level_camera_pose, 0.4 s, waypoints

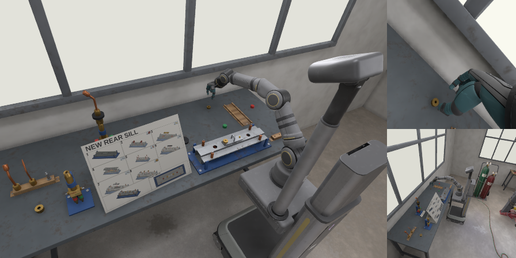R 156 835 1224, -3 100 -1, -46 -1 89, 24, tips 13 14 105, 13 65 105, 5 37 63. Base. Camera 960, 4 67 74, 100 -7 0
R539709556497600499454499589024t500500500i500500500m500500500 B500500500

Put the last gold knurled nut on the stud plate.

B509497500
